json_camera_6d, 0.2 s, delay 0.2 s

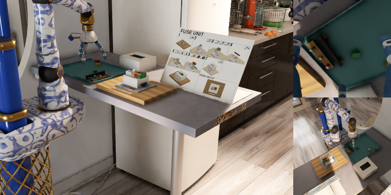R -301 -206 1902, -1 93 37, 22 -36 91, 142, tips 0 -84 146, 72 42 146, -72 42 146. Base. Camera 614, 1 -93 -37
{"arm": {"position": [-0.301, -0.206, 1.902], "rotation": [-0.974, -0.088, 0.207, 0.225, -0.357, 0.907], "gripper": 0.142, "thumb": [0.000, -0.084, 0.146], "index": [0.072, 0.042, 0.146], "middle": [-0.072, 0.042, 0.146]}, "base": [0.000, 0.000, 0.000]}

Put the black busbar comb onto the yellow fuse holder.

{"arm": {"position": [-0.300, -0.158, 1.923], "rotation": [-0.975, -0.088, 0.205, 0.223, -0.356, 0.907], "gripper": 0.142, "thumb": [0.000, -0.083, 0.146], "index": [0.072, 0.042, 0.146], "middle": [-0.072, 0.042, 0.146]}, "base": [0.000, 0.000, 0.000]}
